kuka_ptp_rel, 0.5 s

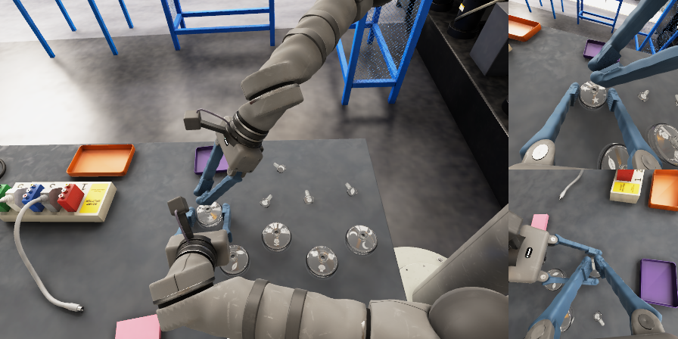R joints 82 11 -96 72 -138 61 -150, 722 53 88, 54 26 -80, 43 -90 0, 5. L joints 59 12 -41 33 -108 83 -107, 724 61 24, 14 -81 -57, -98 -18 0, 58. Camera 556 371 581, 12 -61 -78, -99 -10 -7

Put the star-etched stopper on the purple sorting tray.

R: PTP_REL {A1 -0.41, A2 0.90, A3 1.52, A4 0.01, A5 1.17, A6 0.63, A7 2.28}
R: GRIP(0.4)
L: GRIP(48.4)
